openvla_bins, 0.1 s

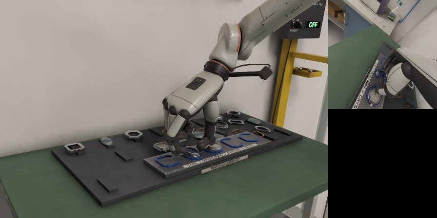R 63 105 807, -5 95 30, -80 14 -58, 18, tips 24 38 155, 24 95 157, 9 62 105, -14 58 89, -31 56 81. Base. Camera 370, 5 -95 -30

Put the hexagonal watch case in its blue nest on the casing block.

128 127 128 128 128 128 34 128 128 128 127 129 128 128 128 128 128 128 129 128 128 128 128 128 128
